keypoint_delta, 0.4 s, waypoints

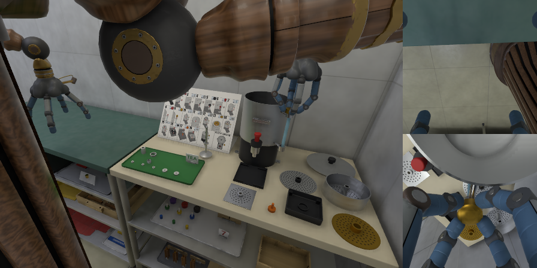R 330 245 683, 0 100 0, 97 0 -26, 31, tips 0 -25 178, 25 -2 178, 2 26 179, -26 2 179. L -611 359 804, 0 100 1, 94 0 34, 195, tips 0 110 179, 110 0 179, 0 -110 179, -110 0 179. Base. Camera 548, 1 46 89, 100 -2 0

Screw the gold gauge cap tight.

R500500500494500502505501499t500498499i503500500m500502499r497499500 L500500500 B500500500
